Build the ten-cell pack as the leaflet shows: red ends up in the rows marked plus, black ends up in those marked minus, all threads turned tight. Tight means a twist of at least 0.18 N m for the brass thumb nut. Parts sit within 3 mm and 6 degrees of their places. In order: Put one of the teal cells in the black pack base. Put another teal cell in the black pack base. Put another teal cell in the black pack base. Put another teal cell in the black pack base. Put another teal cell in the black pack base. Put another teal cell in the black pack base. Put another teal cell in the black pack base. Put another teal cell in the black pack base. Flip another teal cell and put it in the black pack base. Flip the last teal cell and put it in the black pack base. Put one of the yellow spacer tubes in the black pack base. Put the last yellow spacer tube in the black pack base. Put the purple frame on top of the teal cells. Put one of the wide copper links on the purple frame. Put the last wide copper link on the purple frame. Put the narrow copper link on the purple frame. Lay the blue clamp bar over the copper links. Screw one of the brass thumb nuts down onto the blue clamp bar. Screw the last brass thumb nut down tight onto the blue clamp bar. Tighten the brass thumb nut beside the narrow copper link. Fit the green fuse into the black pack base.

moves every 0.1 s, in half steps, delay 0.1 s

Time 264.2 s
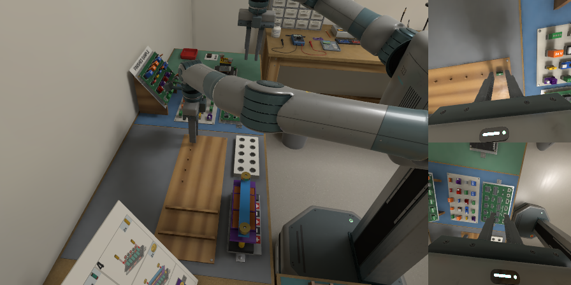C542 R539613500499600499600500490028e604564553 L485666439500600500510500599033e532581369

hold
L502498496
hold
L502498496500500500476
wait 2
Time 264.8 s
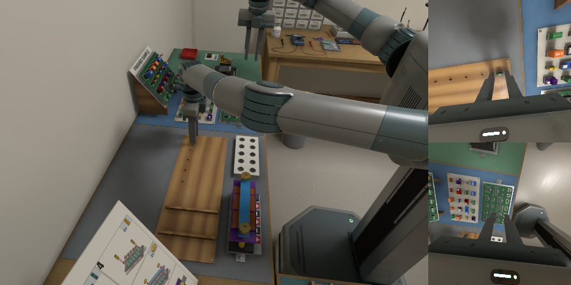C542 R539613500499600499600500490028e604564553 L485666439500600500510500599019e532581369

hold
L502488496e502494508
L502472496e501482510
L507448490
L518426480
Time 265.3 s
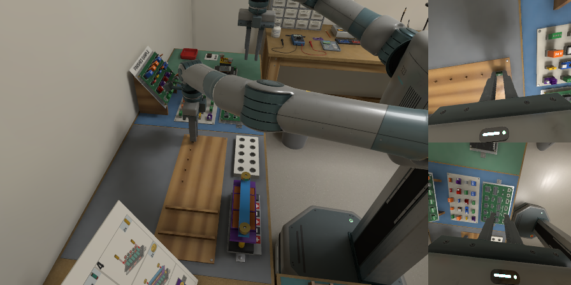C542 R539613500499600499600500490028e604564553 L485664439500600500510500599018e532578369

L534420457
L556426430
L575444407
L587458394
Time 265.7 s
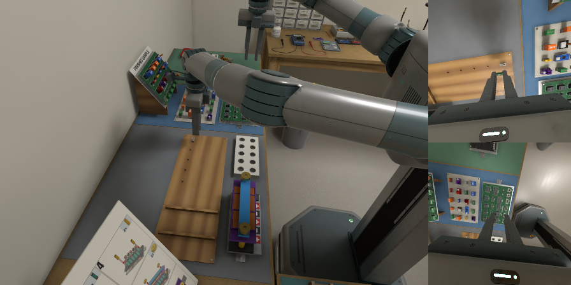C542 R539613500499600499600500490028e604564553 L491652432499600500510500599018e530567354

L592466388
L593470387
L593474387e516464377
L593474387e522466383
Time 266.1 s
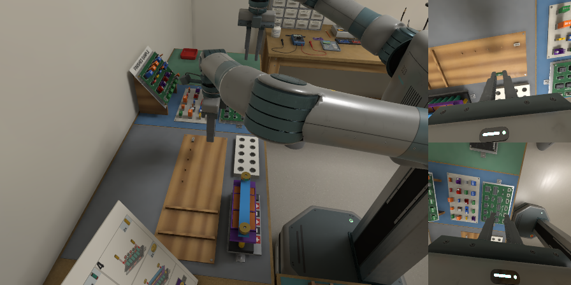C542 R539613500499600499600500490028e604564553 L505647415499600500510500599018e532560332

L593474387e529466384
L594474385
L594474385
L593474387
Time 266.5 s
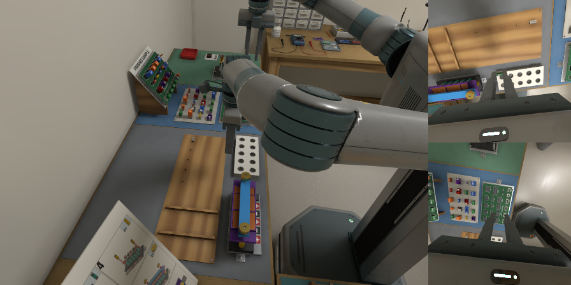C542 R539613500499600499600500490028e604564553 L520643397499600500510500599018e537554313

L592482388
L587496393
L574522408e537512415
L554550434
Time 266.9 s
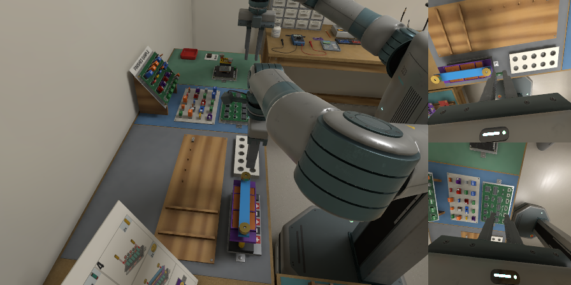C542 R539613500499600499600500490028e604564553 L532640381499600500510500599018e543553299

L533574459
L518586480
L509584491
L504572497e485540510
